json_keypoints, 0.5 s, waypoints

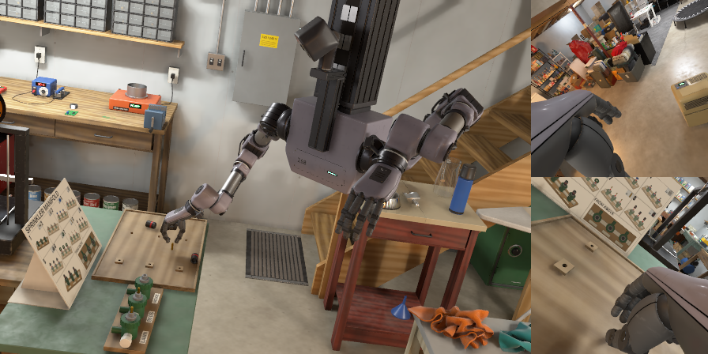R 210 -495 62, 0 1 -100, 64 -77 0, 17, tips 15 31 125, 22 63 125, 5 63 126, -11 40 66, -27 38 59. L 592 425 634, 0 0 -100, -100 0 0, 96, tips 15 12 123, 26 -105 124, 5 -106 125, -16 -106 122, -40 -102 103. Base. Camera 1662 929 1148, -76 -54 -36, -62 77 16
{"right": {"points": [209.5, -495.7, 182.2, 197.6, -480.8, 62.3, 221.5, -509.2, 62.2], "thumb": [15.3, 31.1, 124.6], "index": [21.9, 63.1, 125.5], "middle": [5.0, 63.2, 125.7], "ring": [-11.3, 40.1, 65.6], "little": [-27.0, 37.5, 59.5]}, "left": {"points": [592.1, 425.0, 753.9, 534.2, 424.7, 633.9, 650.2, 424.7, 634.0], "thumb": [15.0, 12.0, 123.1], "index": [25.9, -105.4, 124.4], "middle": [5.0, -106.2, 125.3], "ring": [-16.1, -106.4, 121.7], "little": [-39.7, -102.0, 103.2]}, "base": [0.0, 0.0, 0.000]}

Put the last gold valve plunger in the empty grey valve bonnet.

{"right": {"points": [197.8, -503.6, 177.6, 185.9, -488.7, 57.7, 209.6, -517.2, 57.5], "thumb": [15.4, 31.8, 124.6], "index": [21.8, 63.2, 125.5], "middle": [5.0, 63.3, 125.7], "ring": [-11.4, 40.2, 65.6], "little": [-27.1, 37.6, 59.1]}, "left": {"points": [592.2, 424.9, 754.2, 534.4, 424.8, 634.1, 650.4, 424.8, 634.3]}, "base": [0.1, 0.1, 0.000]}
